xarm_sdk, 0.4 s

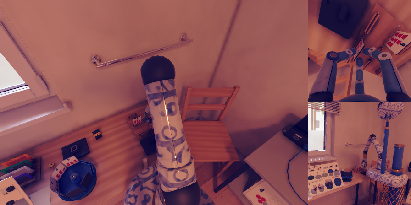R 482 -146 823, -1 1 -100, 100 2 -1, 19, tips 0 -18 146, 15 9 147, -15 9 146. Base. Head -29 46. Camera 11 112 1549, 61 -34 -72, -49 -87 0
arm.set_servo_cartesian([481.8, -145.5, 822.9, -179.5, -0.6, 91.4])
arm.set_gripper_position(116)
arm.move_thumb(0.0, -17.8, 146.3)
arm.move_index(15.3, 8.9, 146.8)
arm.move_middle(-15.2, 8.8, 146.3)
base.move(0.0, 0.0, 0.0)
head.move(-29.2, 46.0)

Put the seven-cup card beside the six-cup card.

arm.set_servo_cartesian([481.4, -144.7, 809.5, -179.8, -0.4, 91.4])
arm.move_thumb(0.0, -17.7, 146.2)
arm.move_index(15.4, 8.9, 146.8)
arm.move_middle(-14.7, 8.9, 146.5)
base.move(0.1, -0.1, 0.0)
